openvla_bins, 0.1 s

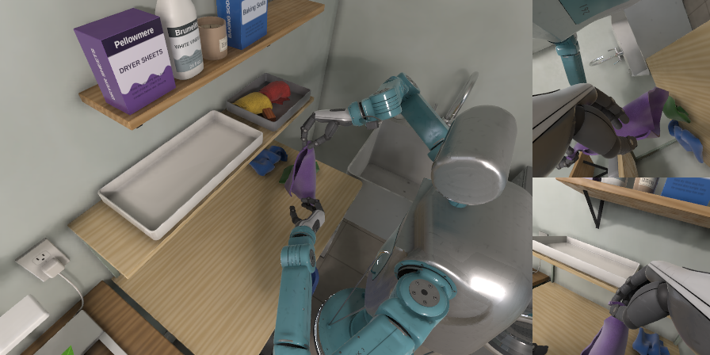R 122 -95 823, -47 77 43, -81 -57 12, 0, tips 17 43 122, 21 57 124, 5 56 124. L 98 88 870, -38 -41 83, -91 33 -25, 24, tips 15 -28 124, 21 -66 125, 4 -67 125. Base. Camera 1787, 3 -66 -75

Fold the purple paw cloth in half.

128 128 128 128 128 128 0 128 128 128 128 128 128 128 128 128 128 125 133 129 127 132 64 128 128 128 128 128 128 128 128 128 128 128 128
